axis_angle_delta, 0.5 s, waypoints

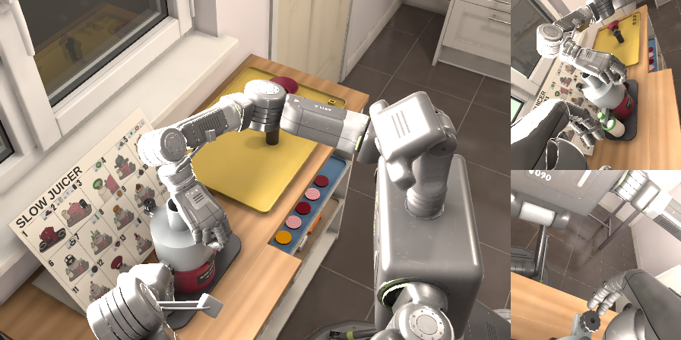R 436 11 1021, 0 1 -100, -80 60 1, 34, tips 15 22 124, 24 71 125, 6 71 125, -10 40 66, -21 39 59. L 461 263 1153, 0 -1 -100, -20 98 -1, 32, tips 15 -23 124, 24 -70 125, 6 -70 125, -10 -40 66, -22 -39 59. Base. Camera 261 667 1957, 9 -67 -74, -99 -13 0

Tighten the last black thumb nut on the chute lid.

right position: 0.0 -0.1 -0.1; rotation: -0.72 -0.69 -0.06 0.6; gripper: 2.1; thumb: 0.0 0.7 0.0; index: 0.0 -0.6 0.0; middle: 0.0 -0.5 0.0; ring: 0.0 0.0 -0.1; little: 0.0 0.1 -0.1
left position: 0.0 -0.1 0.0; gripper: 3.2; thumb: 0.0 0.0 0.0; index: 0.0 0.0 0.0; ring: 0.0 0.0 0.0; little: 0.1 0.0 -0.1
base: 0.0 0.0 0.0
